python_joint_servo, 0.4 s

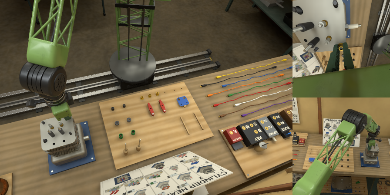R joints 16 58 72 0 50 49, 1014 -273 190, 0 0 -100, -90 -43 0, 12. Torso joints 853. Base. Camera 1339 -39 864, -53 9 -85, 4 100 9
arm.servo_j([0.278, 1.019, 1.258, -0.003, 0.865, 0.848])
arm.gripper.move(0.012)
torso.move(0.853)
base.move(0.000, 0.000, 0.000)

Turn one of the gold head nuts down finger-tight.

arm.servo_j([0.277, 1.020, 1.256, -0.003, 0.868, 1.509])
arm.gripper.move(0.000)
